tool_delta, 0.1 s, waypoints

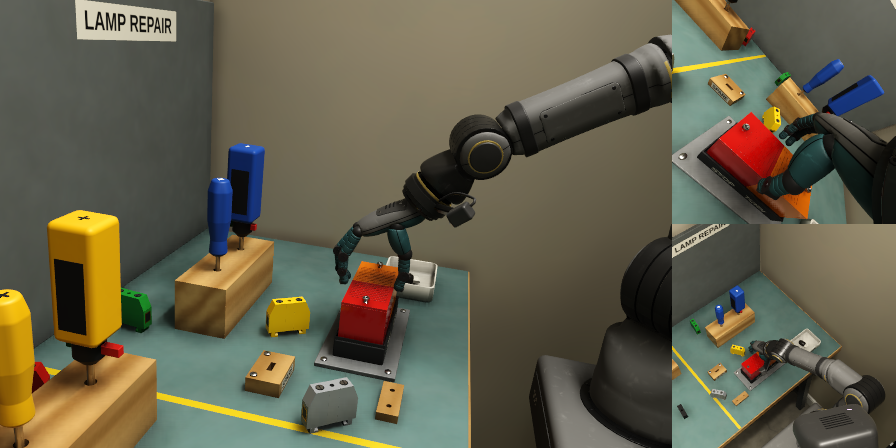R 75 297 677, 0 100 1, -97 -1 22, 58, tips 12 4 104, 20 75 105, 5 75 105. Base. Camera 385, 3 32 95, 100 -9 0

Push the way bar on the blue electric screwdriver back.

R469548423501529499513t500494500i500506500m500507500 B500500500
